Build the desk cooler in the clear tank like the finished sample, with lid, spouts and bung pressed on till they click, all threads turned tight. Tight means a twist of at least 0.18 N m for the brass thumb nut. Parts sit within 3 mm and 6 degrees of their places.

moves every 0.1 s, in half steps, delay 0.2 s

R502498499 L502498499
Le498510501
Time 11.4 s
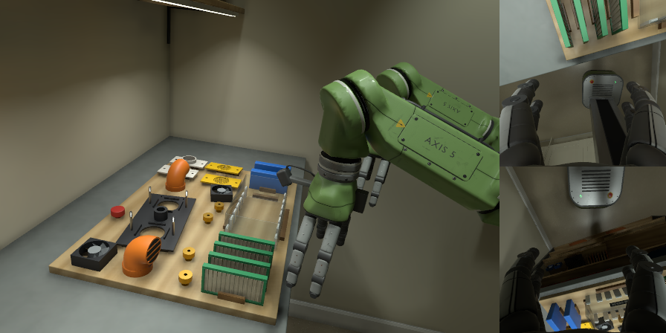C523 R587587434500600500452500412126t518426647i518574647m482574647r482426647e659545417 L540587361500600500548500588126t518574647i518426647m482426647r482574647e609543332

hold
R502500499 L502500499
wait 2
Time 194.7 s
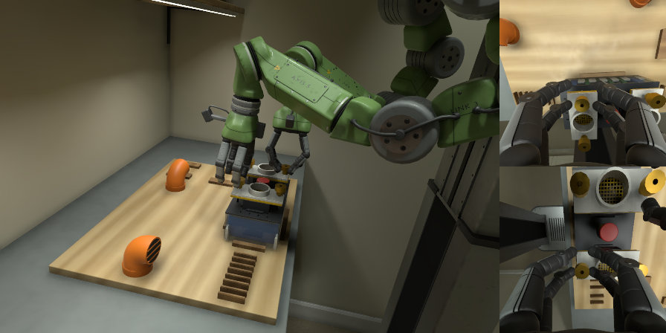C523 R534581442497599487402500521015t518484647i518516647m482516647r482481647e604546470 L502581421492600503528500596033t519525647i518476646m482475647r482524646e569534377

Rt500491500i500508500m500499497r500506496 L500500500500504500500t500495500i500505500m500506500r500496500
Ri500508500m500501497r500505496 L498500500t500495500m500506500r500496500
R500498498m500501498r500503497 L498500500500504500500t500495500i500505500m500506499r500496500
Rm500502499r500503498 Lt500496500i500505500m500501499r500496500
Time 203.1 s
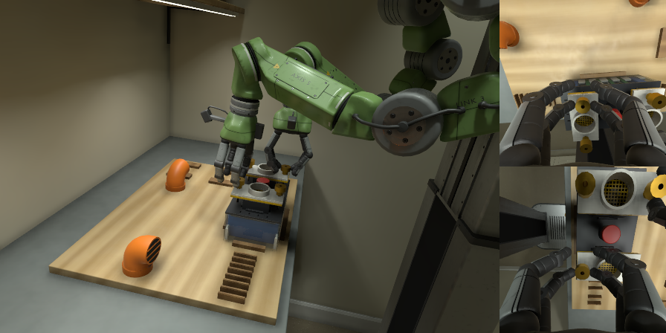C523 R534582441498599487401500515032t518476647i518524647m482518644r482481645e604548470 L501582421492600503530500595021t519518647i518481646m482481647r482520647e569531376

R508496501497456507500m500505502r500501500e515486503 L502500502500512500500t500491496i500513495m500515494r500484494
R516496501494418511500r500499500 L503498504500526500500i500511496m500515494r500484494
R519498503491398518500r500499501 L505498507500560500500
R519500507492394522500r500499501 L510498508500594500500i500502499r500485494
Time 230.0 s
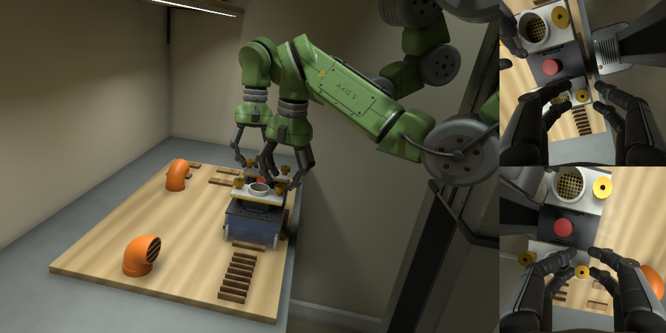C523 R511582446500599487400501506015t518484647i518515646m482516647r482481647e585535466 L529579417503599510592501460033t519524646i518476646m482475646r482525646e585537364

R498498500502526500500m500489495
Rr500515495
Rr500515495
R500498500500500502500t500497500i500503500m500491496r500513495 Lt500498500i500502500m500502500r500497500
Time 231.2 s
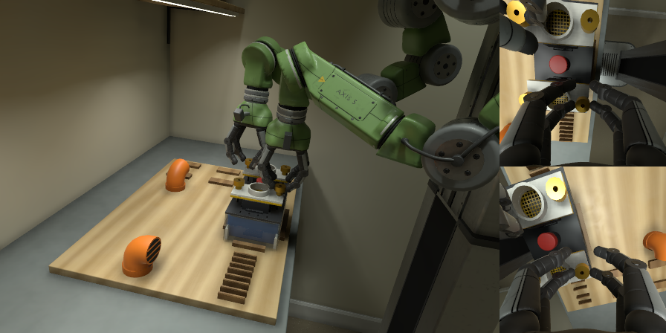C523 R509581447495599490410500544033t518475647i518524647m482519644r482480645e586536466 L529581419502599514599500484018t519517646i518482646m482482647r482519647e586538364

R517492503474394511500r500500501 L506500499496544503500t500492496i500513494m500516493r500483493
R515494505476388512500r500499501e489492506 L510500498496568503500i500508496m500515494
R515498505484388513500r500499501e482488503 L511500494496586503500i500503499r500484494
R513502506495388515500r500498501e480490500 L511500492496596503500t500499500
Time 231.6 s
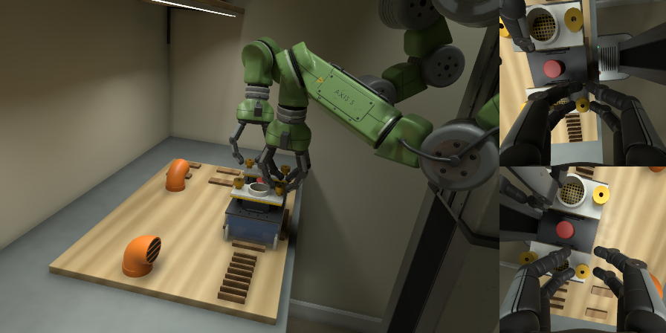C523 R512580447500597474401496485033t518475647i518525647m482524646r482479645e587537467 L530581419504599511592500462000t519510643i518494641m482483646r482518646e585538364

R512504508501390518500r500497501e484488499 L510500490496600503500
R510504510501390518500e487490496 L508498488498600502500
R508504513501390518500e489494496 L504498487500602502500e496502503
R506504513501388518500r500499500e493494495 L501500486500602502500e498496502
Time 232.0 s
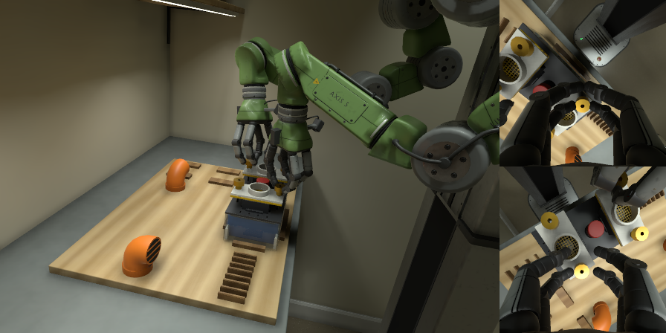C523 R515580448511596475443486419033t518475647i518525647m482524646r482477646e584534467 L532582417508600505547500412000t519509643i518494641m482483646r482518646e583540366

R501500514504388520500e497494496 L499498486500600500500e498492500
R498502513503390518500e499502496 L498498486498600500500e498492500
R496502511501390518500e504506497 L496500489500602502500e500494500
R494502511501390518500e510504498 L494500489500602502500e500496500
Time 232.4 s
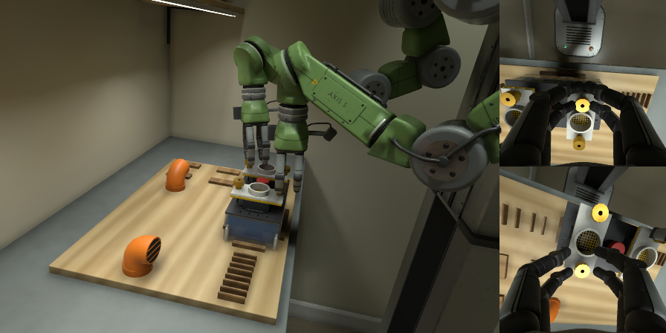C523 R515581451514598487521485403033t518475647i518525647m482524646r482476647e582533466 L533582414509600499475501403000t519509643i518494641m482483646r482518646e583540366

R492500510500390520500e514508499 L492498491500600502500e498496500
R490498510498390521500e516508501 L489498494498600500500e496498503
R489498508496390521500e519510503 L489498496496602501500e496500503
R489498504495390519500e517506503 L487498498496602501500e496502503
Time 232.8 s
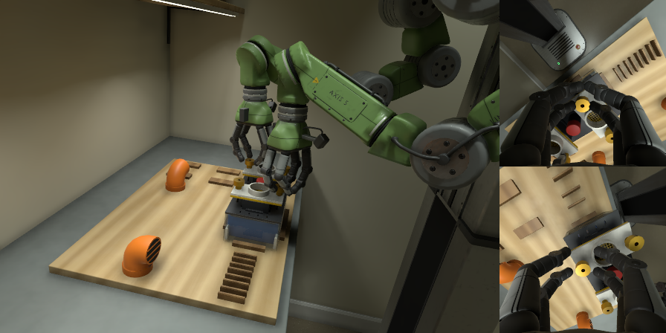C523 R513582454506600496585493448033t518475647i518525647m482524646r482476647e584534466 L531582412505600493417501445000t519509643i518494641m482483646r482518646e583539366

R488500500495390519500 L488498500494602501500e496506501
R486500499495390517500 L489498504494600501500e498510500
R487500496497390517500 L489498506494600503500
R490498492501390518500 L491498508496602503500e503520493
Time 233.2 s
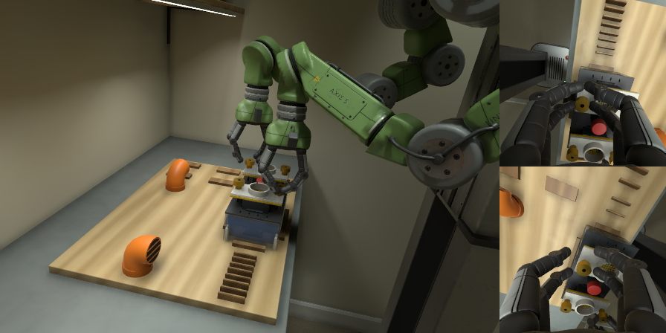C523 R510581454496600493597505526033t518475647i518525647m482524646r482476647e587535466 L528582411498599488401500515000t519509643i518494641m482482646r482517646e582539366

R492498487509390517500 L492498510496602503500
R493500485517390513500 L494498509498602502500e508520490
R497500482522390508500 L496498511500602502500
R499500484521396506500 L498500511500594502500
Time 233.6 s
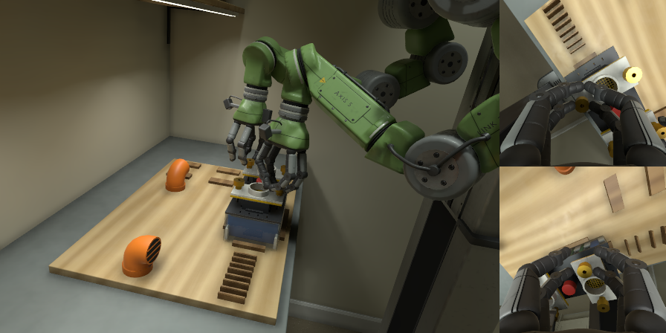C523 R507581452492599492547511587033t518475647i518525647m482524646r482476647e588533467 L525581413488599490437500578000t519509643i518494641m482482646r482517646e582543366

R502498489513434504500 L499498506500560502500
R501498496504476501500 L500498502500524500500
R502498500500496500500
hold
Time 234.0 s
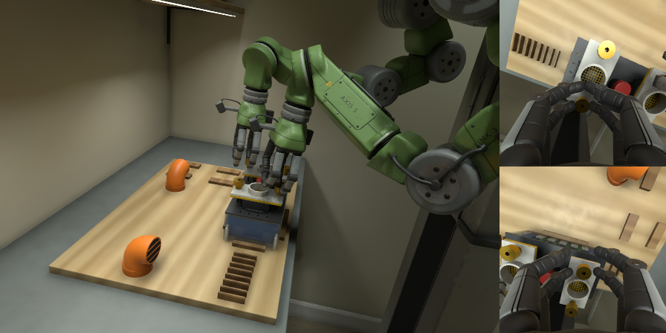C523 R507582450491600499490500600033t518475647i518525647m482524646r482476647e588530466 L524581415484599498486499599000t519509643i518494641m482482646r482517646e583548364

hold
R502500500t500503500i500497500m500498500r500503500 Lr500485494
R502500502t500505500i500495500m500496500r500505500e498510500 Lt500503501i500496501m500510496r500490496
Rt500505500i500495500e496516499 Lt500510503i500488504m500501499r500500499e498500500
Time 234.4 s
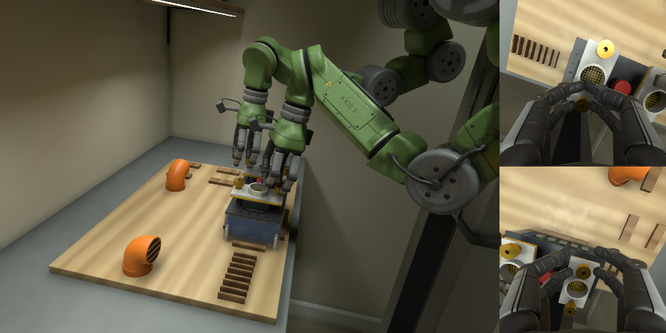C523 R507581450491600499489500599033t518475647i518525647m482524646r482476647e587530466 L524581415485599498487500599000t519509643i518494641m482482646r482517646e583548364

Rt500505500i500495500m500496500r500505500 Lt500514503i500483505m500494500r500506500
R500500500500502500500t500504500i500495500m500496500r500504500 Lt500512503i500485504m500493501r500507501
R500500500500504500500m500496500r500501500 L502500500502494500500m500494501r500506501
R502500502500512500500t500502499i500498499m500498499r500504499 L503500495508462499500m500497501
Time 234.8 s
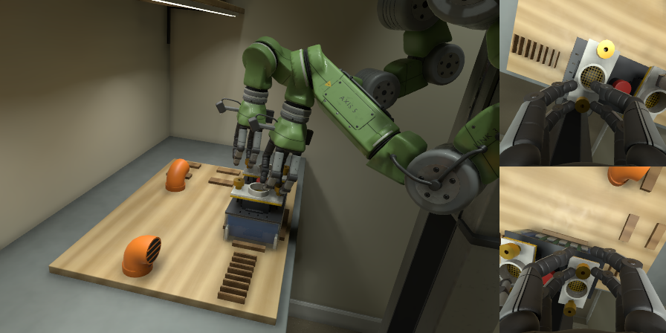C523 R507582450491600499490500599021t518482647i518519647m482520646r482480647e587532466 L524581415485599498486500599023t519520646i518481645m482479646r482521646e583548365

R503500504500528500500t500505498i500494497m500493497r500509497 L506500489514428498500r500501500
R503500508500562500500t500508496i500488495m500487495r500515494 L507500484518410497500
R504498513500596500500t500509496i500487494m500484494r500517493 L510500486519408494500m500501500
R509498515500614500500i500491497 L510500488517408491500
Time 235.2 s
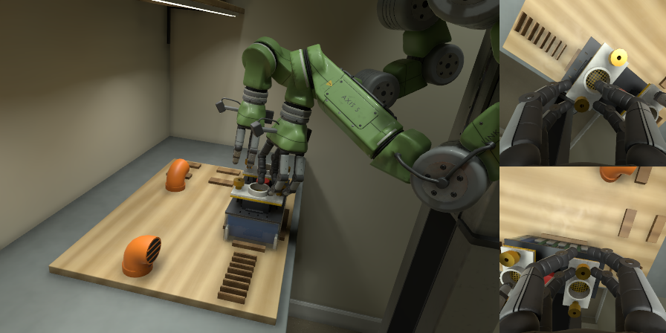C523 R507582451491600500505500600010t518487645i518513645m482519646r482482646e587533466 L525581413486599500454494588033t519525647i518476647m482475647r482525647e584547364

R510498512500618500500t500502499i500496499 L510502490512408488500
R514498510502620500500t500499501i500501501m500489497r500511496 L511500494509410484500
R516498507502620500500t500492504i500511505m500497501r500501501e493504497 L514500498509410484500e503482504
R517498503504618499500 L514500498507410484500e503490504
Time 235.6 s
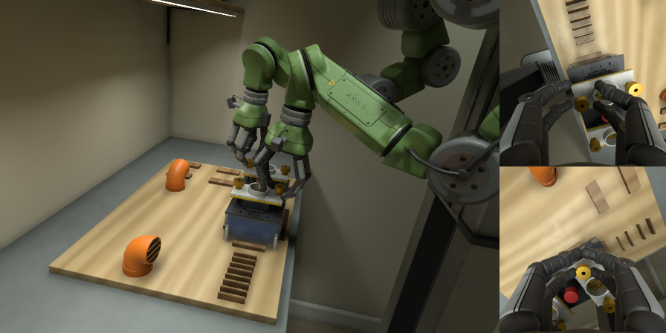C523 R509582454494600507576501564000t518492643i518505642m482518646r482483646e586536465 L526582411492600503408492539033t519525647i518475647m482476647r482525647e588542362

R518498499506618499500m500496500 L514500499507410484500e502496502
R515498495508618499500m500495500 L514500501507410484500e504494501
R515500493508618497500m500494499r500503500e487498496 L513500502505408485500e504500499
R513500492506618497500m500493499e481488495 L511500506503408485500e502500500
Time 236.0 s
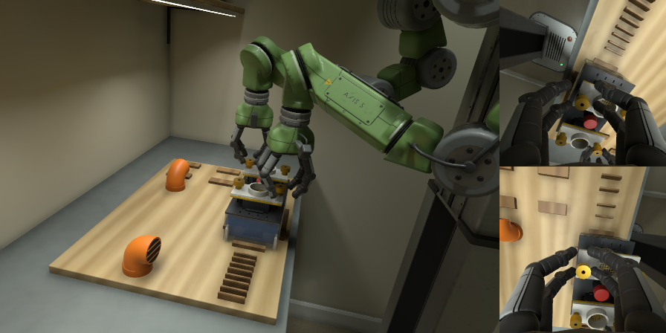C523 R512582455502599512599500484015t518484647i518515647m482519648r482482647e584537465 L529582411500600507403502474033t519525647i518475647m482476647r482525647e588539362

R510500490502618498500m500493498r500504499e484488499 L510500508501410486500e502502500
R508500488500618498500m500493498r500505499e490490502 L510498510501410486500e500502500
R508500486500620498500m500492497r500505498e494494503 L506498511501408486500e500502502
R506500487500620498500m500492497e499500504 L504496513503408485500e500502502
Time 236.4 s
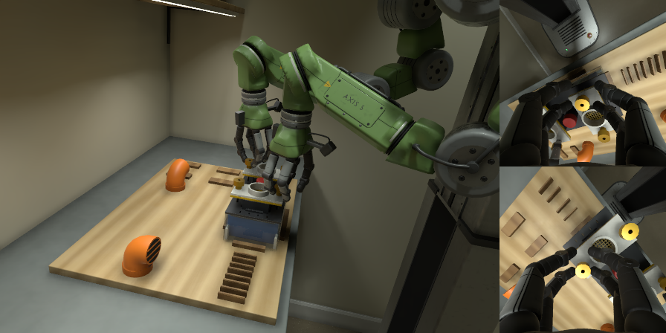C523 R515581453513599508552500415016t518484647i518516647m482519648r482482648e581535464 L532582412505599511440512421033t519525647i518475647m482476647r482525647e589539362

R504500487500618500500r500506498e503504506 L504498513503410485500e500504502
R501498486500618500500r500507498e507510505 L504496511503410485500
R498498486500618500500e511510506 L502496512501408484500
R494500487500618500500m500492497r500508498e513512506 L498496511499408484500
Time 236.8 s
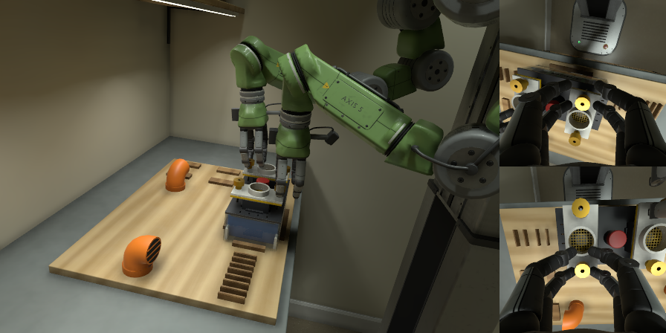C523 R515582449515599495469500405016t518484647i518516647m482517647r482481647e580535465 L532582415506598517503516401033t519525647i518475647m482476647r482525647e589540362

R492500489498620500500r500509497e515524503 L496498511498410486500
R490500492500620500500m500492497 L496500509492410487500
R488500492502618502500m500492497r500510497 L494498509489408486500
R487500494506618501500r500510497 L491498508488408488500
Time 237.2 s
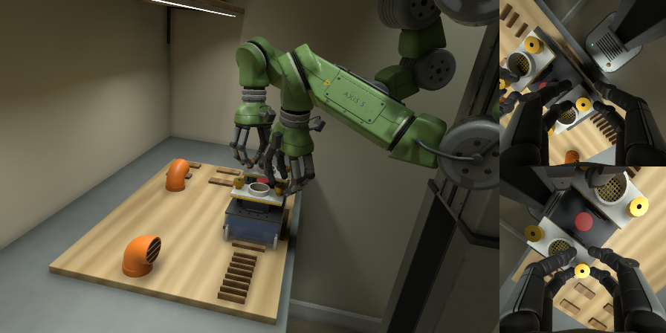C523 R512582447504599486404500472016t518484647i518516647m482517647r482481647e583540466 L531581418505598518571509430033t519525647i518475647m482476647r482525647e589536362

R487500496506612499500 L489502506488414490500
R491498496504572499500r500511496 L494502503493444495500
Rm500492496 L498500500
Rm500491496r500512496
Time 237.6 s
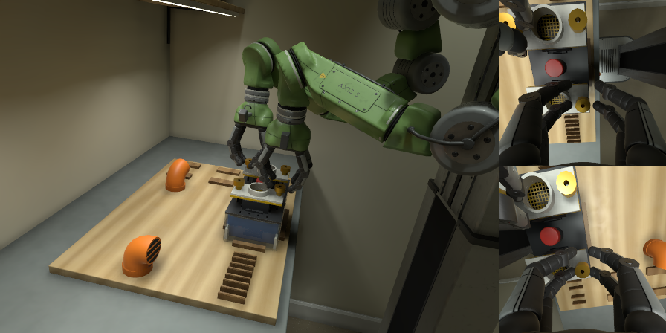C523 R510582447496599489409500540016t518484647i518516647m482517647r482481647e584547465 L529581420503599513597500477033t519525647i518475647m482476647r482525647e586532363

Rr500512496
Rr500512496
hold
Rm500490497r500513496 L499500496
Rm500489497
Le490552510
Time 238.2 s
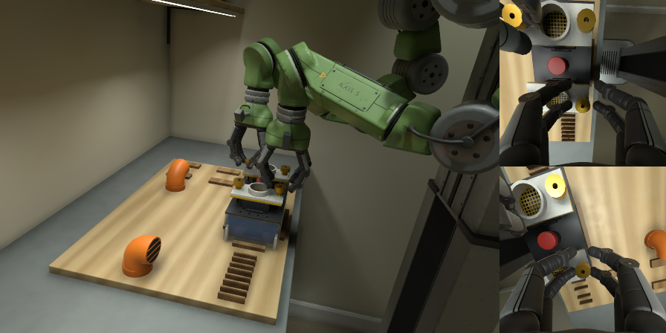C523 R510582447495599490411500545016t518484647i518516647m482518646r482482647e583547465 L529581420503599513598500481033t519525647i518475647m482476647r482525647e586531363

Rr500513496
Rm500488496r500514496
Rr500514495 Le490552510
hold
Rm500487496 Lm500499500
Rt500494500i500506500m500493496r500509496 Lt500494500i500505500m500505500r500494500e498506502
Rt500491500i500509500m500497497r500504496
Rt500493500m500498497r500503496e498498498 Lt500494500i500505500m500505500r500494500e498512502
Rm500499498r500502497 Lt500496500i500505500m500505500r500495500
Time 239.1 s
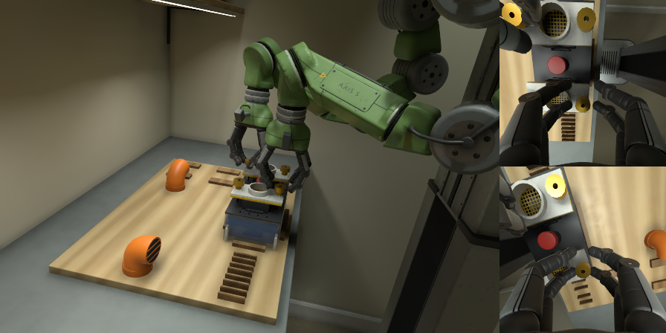C523 R510582447495599490411500545019t518483647i518517647m482518647r482482647e583548465 L529581419503599513598500481031t519523647i518476647m482476647r482524647e586532363

Rm500500498r500502498e500496500 Lt500497499i500503499m500504499r500495498e498512502
Rm500501499r500501499 L502500500t500495497i500508497m500509496r500490496
R504496499494476503500m500501500r500501500 L502500500500504500500t500499500i500502500m500503500r500496499
R508492497483432505500m500502501r500499500 L502500500500510500500t500501501i500500501m500503500r500496500e494508503
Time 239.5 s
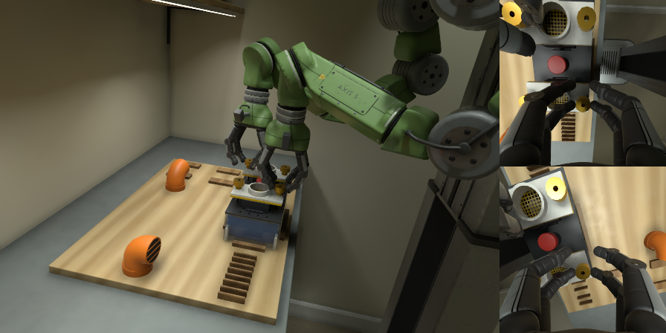C523 R510582447495599490411500545033t518476647i518524647m482520645r482481645e583547465 L529582419503599513598500481018t519516647i518482646m482481647r482520647e586534364

R512490498475398509500m500503502 L504500499498522500500r500495500e493520505
R515492503474386513500m500503502r500499501 L506500499496538501500m500504499e489526508
R516496507480386514500m500503501r500499501 L509500496496562501500r500494498
R514500508491388516500r500498501 L511502494496584503500m500505499r500494498
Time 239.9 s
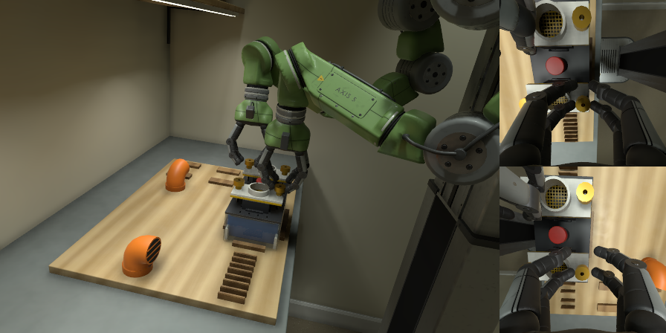C523 R511580446499598478400500504033t518476647i518525647m482522645r482479645e584545466 L529582419504599512596500473015t519516647i518484646m482482647r482519647e585536364

R512502508499388516500 L511502492496598503500r500493498
R510504508501388518500 L510500490498602502500m500505499
R508504511501388518500r500499501e493478495 L510500488500604500500m500505499r500493498
R506504513502388520500e495490497 L506500487500604500500m500506498
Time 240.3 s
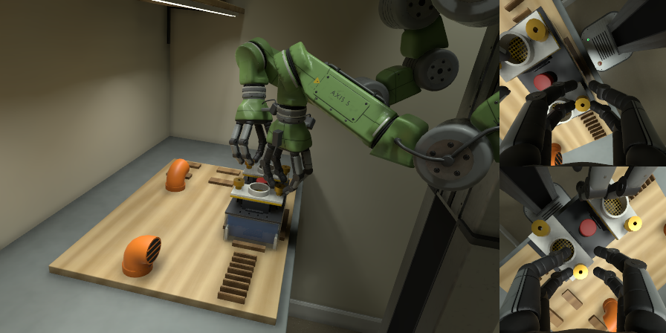C523 R514580447510596473429488430033t518476647i518525647m482525646r482477646e583537467 L531582418507600506567500426016t519516647i518484646m482482647r482518647e583539366

R502502514502388520500e497496496 L504500487500604500500r500493497e496500503
R501502514503388518500e499498496 L501500486500602500500m500507498r500492497e498494500
R498500513503388518500e501500496 L499500486500602500500m500507498
R496500511501388518500e508508497 L496500487500602500500e500496500
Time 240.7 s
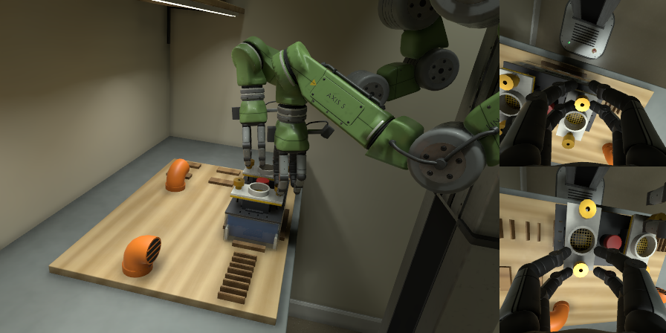C523 R515581450514598484504484401033t518476647i518525647m482525646r482475647e582534466 L532582415509600500498500400016t519516647i518484646m482482647r482518647e582540366

R494500509500388520500e512510500 L494500489500604500500m500508497r500492497e500492500
R491498508498388521500e516510501 L492500489498604500500m500509497e500494500
R491498506498388521500e519508503 L490500492498602500500r500492497e498498500
R489498504496388521500e517510503 L489498494496602501500m500510497r500492497e498498500
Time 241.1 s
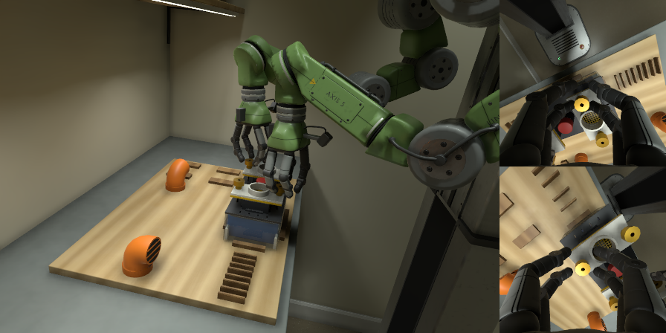C523 R513582453509600495576490436033t518476647i518525647m482525646r482475647e583535466 L531582412507600494430501428016t519516647i518484646m482482647r482517647e582539366

R488498502493388519500e513508504 L489498496496604501500r500491497e498500500
R487500498495388517500e509506503 L487498498494604501500m500511497e498506498
R487500494497388517500 L488498502494604503500
R488500490499388518500 L489498504494604503500m500511496e501522496
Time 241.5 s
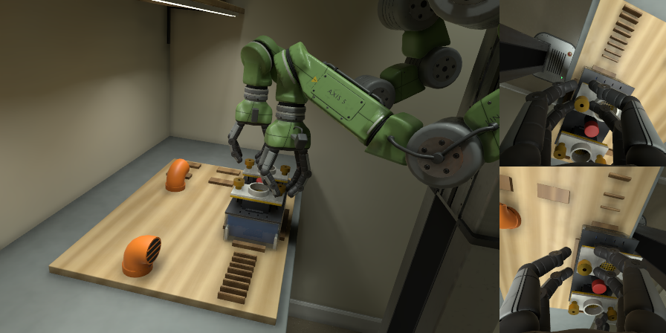C523 R511582454498600495599503512033t518476647i518525647m482525646r482475647e586537466 L528582411501599489400501495016t519516647i518484646m482482647r482517647e582539367

R490498488505390517500 L491498504496604503500m500512496
R493500483515388514500 L491500506498602502500r500490497e507526493
R494500481520388511500 L491500508500602502500m500512496e508522490
R498500480521388506500 L494498509500604502500
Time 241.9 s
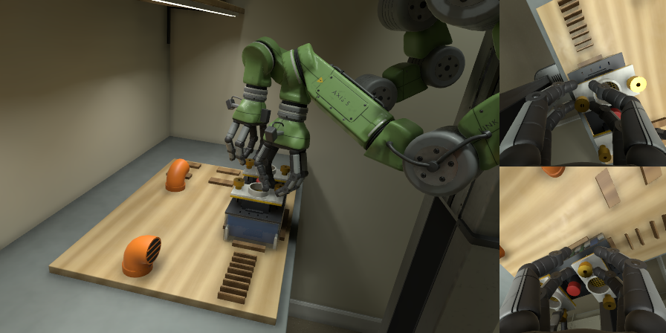C523 R508582453492599490559512580033t518476647i518525647m482525646r482475647e587536467 L526582412491599488424501565016t519516647i518484646m482482647r482517647e582543366

R501498484517412503500 L495498507500582502500m500513496r500489497
R501498492509454503500 L496500503500542500500
Lr500488496
L498500500r500487496
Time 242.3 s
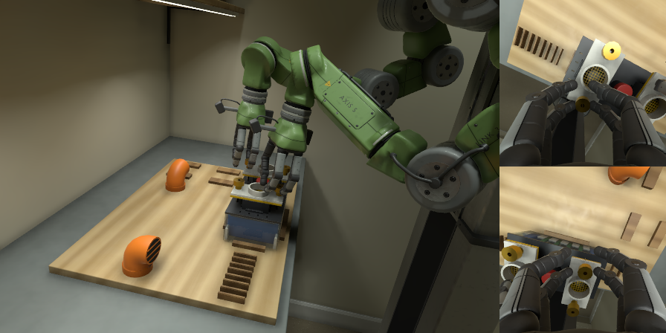C523 R507581449491600499483500599033t518476647i518525647m482525646r482475647e587532465 L524582414485599498486500599016t519516647i518484646m482483647r482518647e583549365

hold
Lt500506500i500494500m500506496r500492496
Lt500509500i500491500m500502496r500497496
Lm500501496r500498496
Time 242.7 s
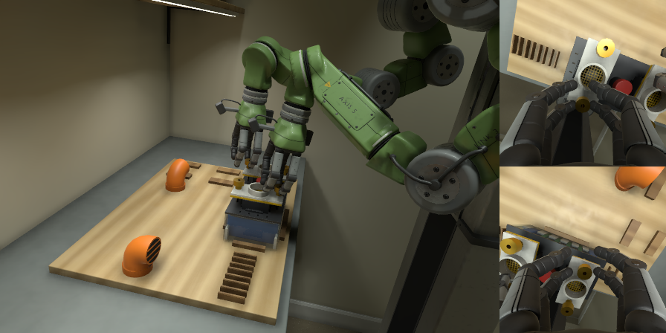C523 R507581449491600499481500598033t518476647i518525647m482525646r482475647e587532465 L524582415485599498488500599016t519516647i518484646m482483647r482518647e583549365

Lm500500498r500499497
R502500500 Lm500499499r500499499
Lm500498500r500501500
Lm500498501
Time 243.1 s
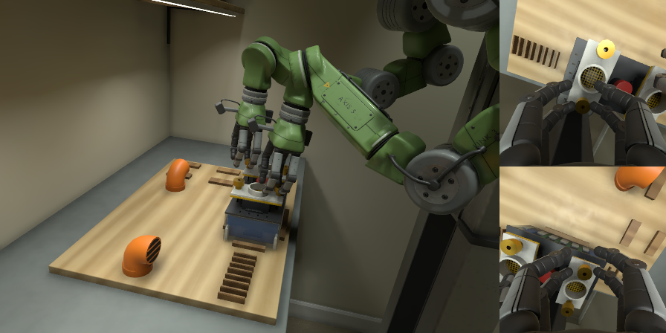C523 R507582449491600499481500598033t518476647i518525647m482525646r482475647e587532465 L524582415485599498488500599033t519524647i518476646m482482644r482519644e583549365

Lm500496502r500502501
Lm500496502r500504502
hold
Lm500498501r500503501
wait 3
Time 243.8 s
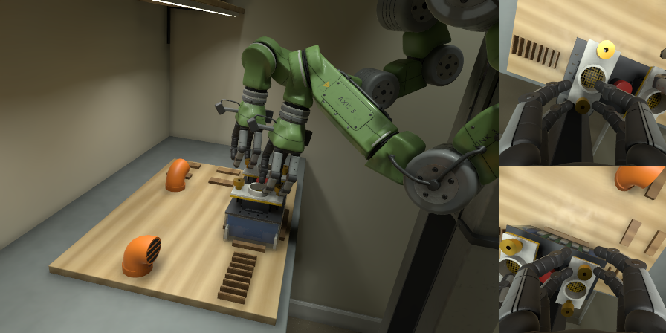C523 R507582449491600499481500598033t518476647i518525647m482525646r482475647e587532465 L524582415485599498487500599034t519525647i518475646m482476647r482524646e583549365

hold
L504498501
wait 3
R503500504500504500500t500505500i500495500m500495500r500506500 L503498495506472501500
R503500506500506498500 L504498491512442500500
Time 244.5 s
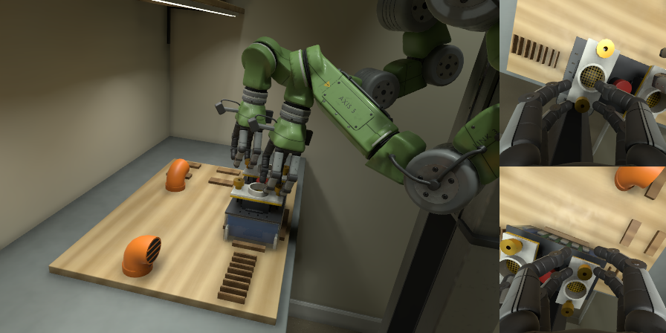C523 R507582449491600499481500598033t518476647i518525647m482525646r482475647e587532465 L524582415485599498487500599034t519525647i518475646m482476647r482524646e583548365

Rt500505500i500494500m500495500r500506500e498510500 L506498489516428499500
R502498502t500505500i500495500m500495500r500505500 L508500488516428497500
R502498502500502500500t500501499i500498499m500498499r500503499 L508500490515430495500
R502498502500504500500t500504499i500494498m500493498r500508497 L506500491515430493500
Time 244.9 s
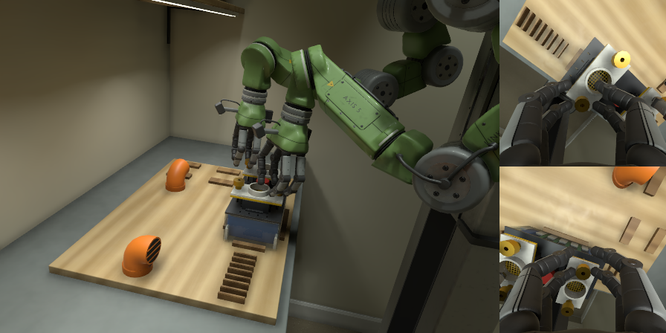C523 R507582450492600499484500599022t518481647i518519647m482520647r482481647e586533465 L525582413486599501450492586034t519525647i518475646m482476647r482524646e585547363

R502500502500512500500t500507497i500489495m500488495r500514494 L507500493510430490500
R503500504500526502500t500509496i500486494m500484494r500517493 L509500494508430488500
R503498508500560500500i500490496 L511500496506430487500
R504498513500590500500t500503499 L512498498506430487500
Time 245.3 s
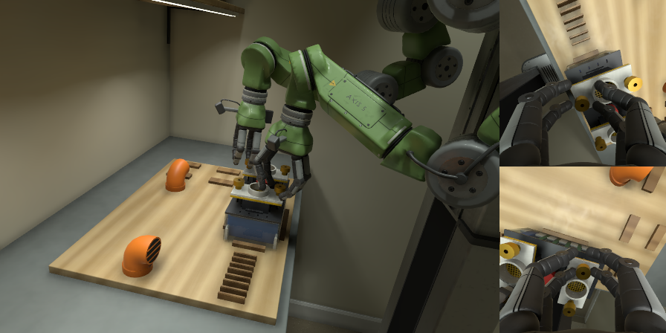C523 R507582450492600499490500600006t518488644i518510643m482518646r482483646e586533465 L526582411491600504414490549034t519525647i518475646m482476647r482524646e588544362

R506498513500606500500t500501500i500499500 L512498498506430489500
R510498512500610500500t500498501i500503502m500489497r500512496 L512500498506430489500
R512498510500612500500t500496502i500506503m500493498r500508498 L512500500506430489500
R514498508502612500500t500493504i500510505m500497501r500501501 L513500502506430489500
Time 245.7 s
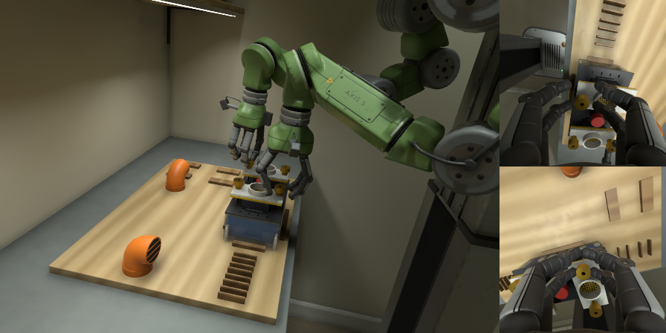C523 R508582453492600504553500585000t518491643i518505642m482518646r482483646e586536465 L528582411498600505400498500034t519525647i518475646m482476647r482524646e589538362

R515498505504612499500t500495503 L511500502504430489500
R517498503504612501500m500495500r500502500 L509500503504430489500
R516500499506610499500 L509500504502430487500
R513500496508610499500i500501500m500494499r500503499 L509500506502430487500
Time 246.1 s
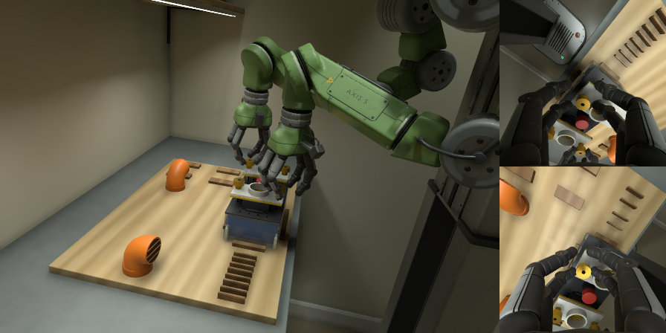C523 R511582455498600510598500520014t518485647i518514646m482519648r482482648e585538465 L531582411502600509413506451034t519525647i518475646m482476647r482524646e590535361

R513500494508610497500m500494498 L508500509502430487500
R513498492506610497500m500493498r500504498 L506500509502428487500
R510498490502612498500 L503498508502428487500
R508500488500612498500m500492497r500505498 L503498508502430489500
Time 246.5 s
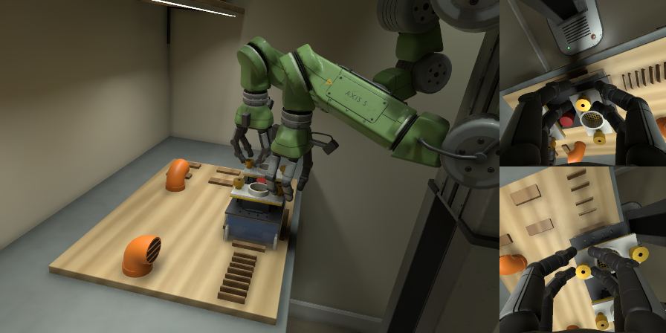C523 R514582454508599512583500444015t518484647i518516647m482519648r482482647e582539464 L532582413506599512449513415034t519525647i518475646m482476647r482524646e590535362

R506500487500610498500 L504498509502430489500
R504500487500610500500m500492497r500506498 L502498510502430487500
R502498487500610500500m500492497 L500498510502430487500
R499498486498612500500m500492497r500507498 L500498510502430487500
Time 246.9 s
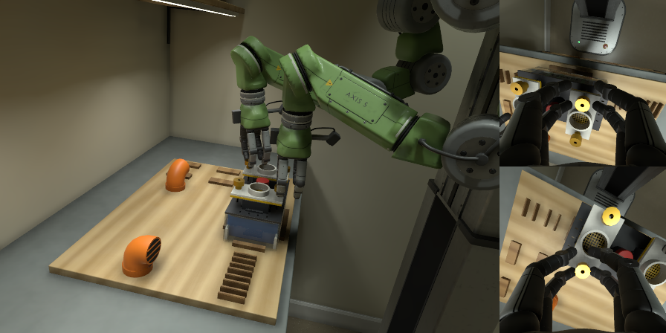C523 R515582451516599503516500401015t518484647i518516647m482518647r482482647e579536464 L533582415506598517500517401034t519525647i518475646m482476647r482524646e590536362

R496498487498612500500m500491497 L498496511502430487500
R494498489500612500500r500508498 L497496509500430488500
R492498491500610498500 L497498509496430489500
R490498492500610500500m500491497r500509497e521488504 L496498509492428489500e479542510
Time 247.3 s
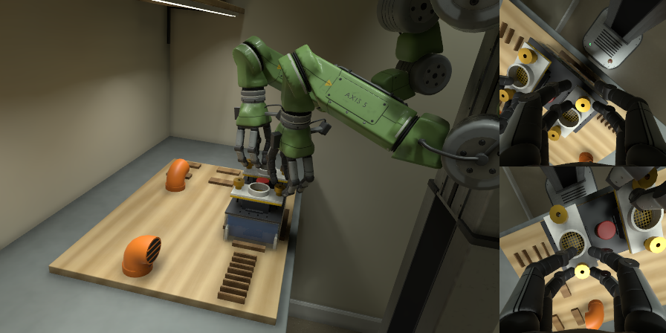C523 R515582448512599490440500420015t518484647i518516647m482517647r482481647e580540465 L532581417506598521550515414034t519525647i518475646m482476647r482524646e590536362

R489500494502612500500r500510497 L493498507490428490500
R487500494504616501500 L491498506490428490500
R487500498506614501500r500511497e508528499 L493502505490428490500
R488500500506604499500m500490497 L493504505491434494500
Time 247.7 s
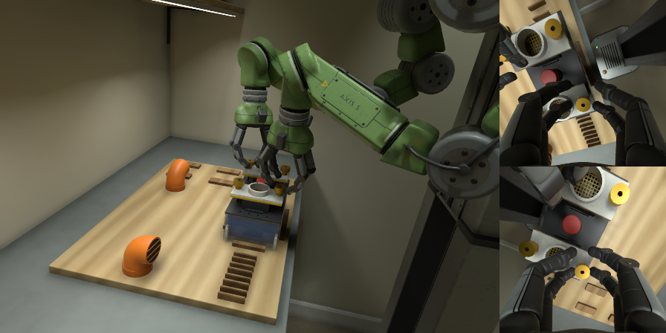C523 R512582447503599485401501488015t518484647i518516647m482517647r482481647e583541466 L530581419504598517586506450034t519525647i518475646m482476647r482524646e587540363

R492498499504568499500m500490496 L496502503495458497500
R498498498r500512496
hold
Rm500489496r500513496 L502500498
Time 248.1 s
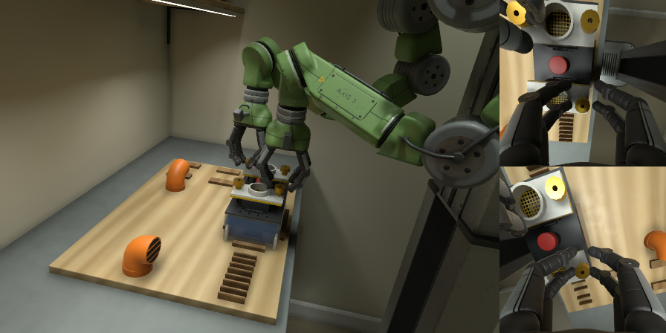C523 R509582447495599490412500547015t518484647i518516647m482517647r482482647e584546465 L529581420502599513599500486034t519525647i518475646m482476647r482524646e586537364

hold
Rr500513495
Rr500514495
L500500498
hold
Rm500488496r500515495
L502500498m500499500
Rm500488495r500515494
Rt500494500i500506500m500493496r500510495 L502502498500498500500t500495500i500505500m500505500r500496500
Rt500491500i500509500m500497496r500505495 Lm500505500e495518505
Rm500498497r500504496 L502502500498498500500t500495500i500505500r500496500
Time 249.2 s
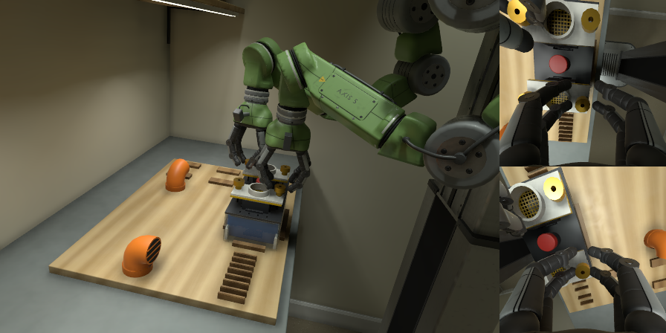C523 R509582447495599490411500547015t518484647i518516647m482517647r482482647e584546465 L529582419502599514599500486034t519525647i518475646m482476646r482524646e586537364

Rm500499497r500503497 Lt500495500i500505500m500505500r500496500
Rm500500499r500502498 Li500504500r500496500
Rm500501500r500502499 Lt500499499i500502499m500503499r500497499
R504496499494474501500m500502501r500501500 L502500500500506500500t500496498i500506497m500508497r500492497e498508502
